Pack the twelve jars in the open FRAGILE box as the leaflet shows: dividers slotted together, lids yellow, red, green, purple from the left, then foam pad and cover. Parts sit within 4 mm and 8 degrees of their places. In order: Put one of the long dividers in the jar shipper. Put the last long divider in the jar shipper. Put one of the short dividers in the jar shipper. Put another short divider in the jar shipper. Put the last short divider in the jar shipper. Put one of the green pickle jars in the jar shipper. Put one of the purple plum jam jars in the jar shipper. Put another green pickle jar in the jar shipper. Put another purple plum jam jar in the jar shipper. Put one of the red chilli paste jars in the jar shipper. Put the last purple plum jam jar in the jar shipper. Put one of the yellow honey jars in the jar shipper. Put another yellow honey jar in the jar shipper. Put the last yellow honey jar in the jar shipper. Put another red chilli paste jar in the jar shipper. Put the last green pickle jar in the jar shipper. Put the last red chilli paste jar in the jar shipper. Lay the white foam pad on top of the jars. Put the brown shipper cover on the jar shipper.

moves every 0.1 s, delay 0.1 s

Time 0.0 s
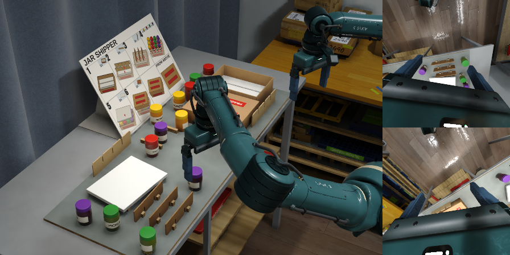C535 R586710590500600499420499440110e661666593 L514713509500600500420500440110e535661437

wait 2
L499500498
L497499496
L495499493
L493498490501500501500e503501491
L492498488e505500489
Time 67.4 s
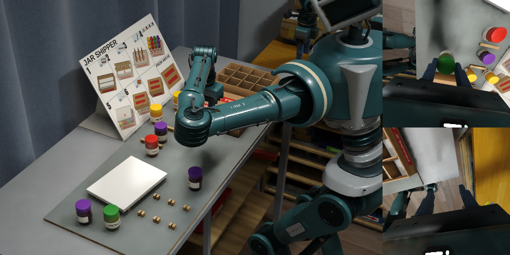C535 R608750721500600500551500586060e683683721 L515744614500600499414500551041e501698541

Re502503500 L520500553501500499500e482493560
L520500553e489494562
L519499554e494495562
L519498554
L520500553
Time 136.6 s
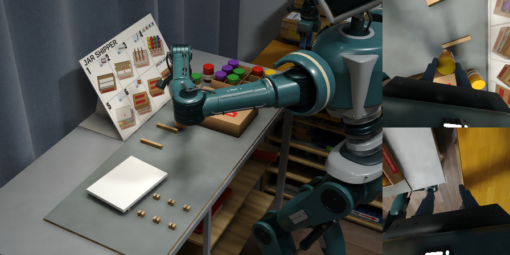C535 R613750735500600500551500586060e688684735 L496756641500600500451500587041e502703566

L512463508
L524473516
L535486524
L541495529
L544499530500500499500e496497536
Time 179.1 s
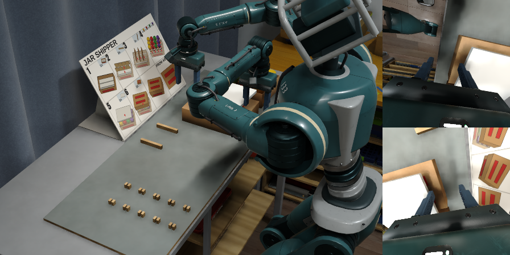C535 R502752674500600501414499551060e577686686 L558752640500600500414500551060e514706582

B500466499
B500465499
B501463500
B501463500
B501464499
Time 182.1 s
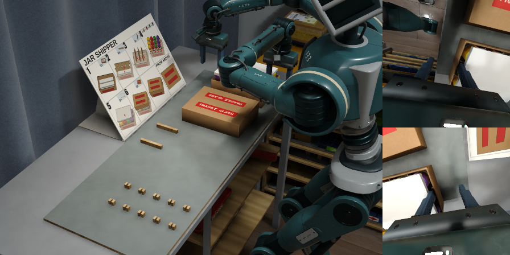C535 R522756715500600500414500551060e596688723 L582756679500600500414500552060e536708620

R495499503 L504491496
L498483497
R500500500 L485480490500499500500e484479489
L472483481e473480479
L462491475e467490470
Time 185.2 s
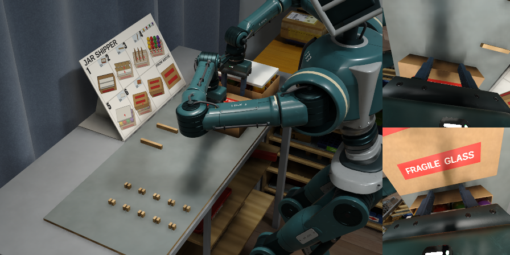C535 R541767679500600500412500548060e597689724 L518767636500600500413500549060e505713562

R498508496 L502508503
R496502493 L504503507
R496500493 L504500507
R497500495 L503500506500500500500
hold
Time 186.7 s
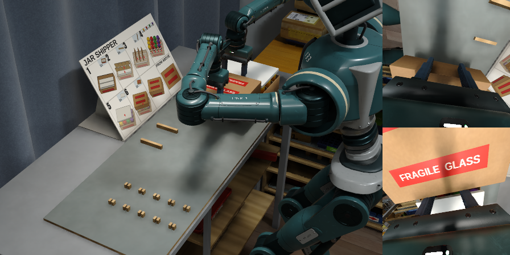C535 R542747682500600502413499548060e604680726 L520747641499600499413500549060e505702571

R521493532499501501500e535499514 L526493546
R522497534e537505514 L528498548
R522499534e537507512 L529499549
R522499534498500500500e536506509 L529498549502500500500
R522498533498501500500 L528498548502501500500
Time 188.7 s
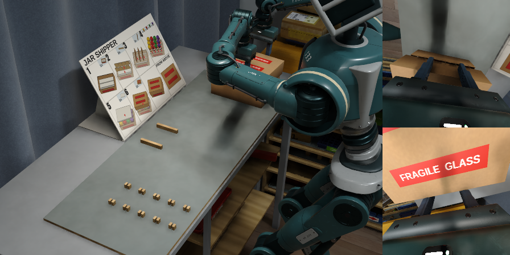C535 R567754722493600499414495551060e645691735 L543751682493600495414496551061e526701612

R493505491 L503505505
R491501491 L500502504
R491500491498499500500 L501502505
R494501492499499500500 L503503505502500499500
R494502493500499498500 L503506506503500498500
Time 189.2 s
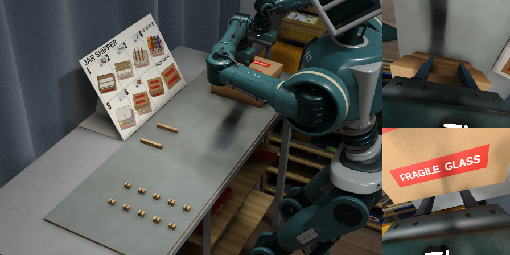C535 R566756722494600499414496551060e642691736 L542754681494600495414497551061e525701612

R495503493500499497500e488494500 L504508506503499496500
R496504493500499497500 L506510507503499496500
R497505493501499498500 L507510507503499496500
R498505493500500499500 L507508507503500497500
R497504493 L507505506
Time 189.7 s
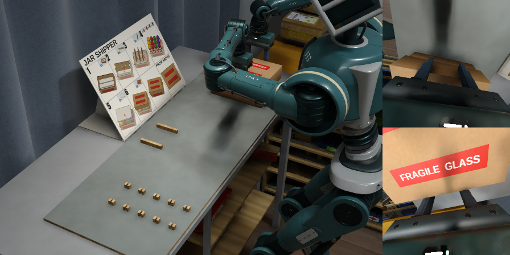C535 R566759722501600501414500551060e638690736 L542759681500600498414501552061e524706610

R497502493 L507502506
hold
R498500495 L505499504
R500500497 L504499501
R501500500 L502499498
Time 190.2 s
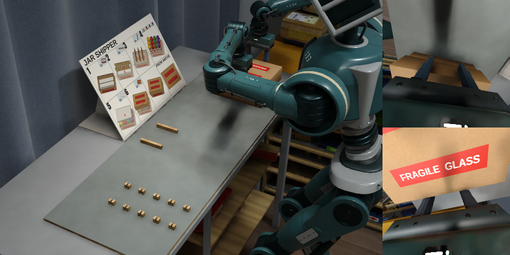C535 R566760722500600500414500551060e639690736 L542760681500600499414500551061e524706609

R503498503 L499498496
R503491504 L498490496
R503482504 L499479498
R506472509 L499466498
R510466516 L497458495
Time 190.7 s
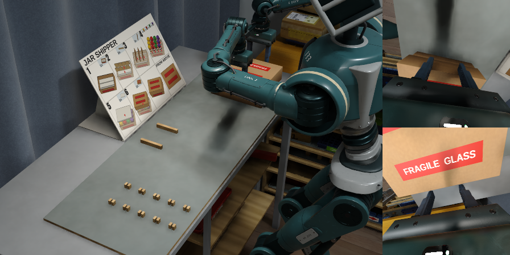C535 R568753725500600500414500551060e642689735 L542751680500600499414501551060e522702608

R511464519e509498498 L491462484e489479487
R511467519501500500500e513495498 L486471475
R509476515e510493498 L485481476500500500500
R506484510 L490488483
R503493505 L495495492500500500500
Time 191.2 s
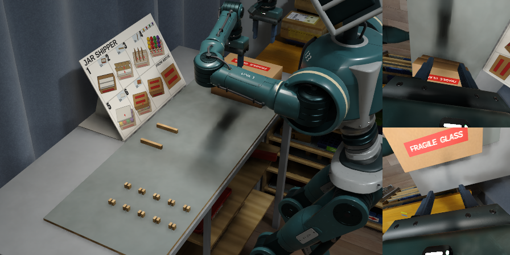C535 R573737733500600501414499551060e648687735 L536737670500600500414500551060e516695599

R501497502 L498499498
hold
R500500500
hold
hold
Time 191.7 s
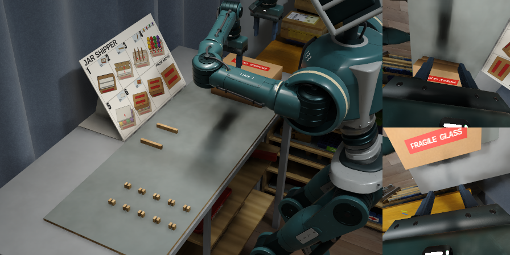C535 R573737734500600501414500551060e649687735 L536736669500600500414500551060e515695598

hold
hold
hold
hold
hold
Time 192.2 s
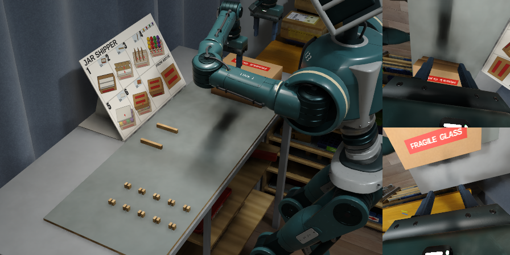C535 R573737734500600501414500551060e648687735 L536737669500600500414500551060e515695599

done
